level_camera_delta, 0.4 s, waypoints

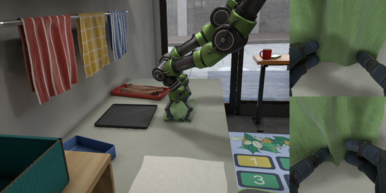R 169 498 1327, -1 100 0, -97 -1 23, 21, tips 0 -21 144, 12 17 145, -12 17 145. L 130 497 1098, -1 100 0, 97 1 -24, 53, tips 0 36 145, 12 -34 147, -12 -34 146. Base. Camera 515, -2 33 94, 100 6 0

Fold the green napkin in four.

R500500500500500500502t500499501i500500500m500500501 L498501500500500500516t500510500i500494500m500493500 B500500500
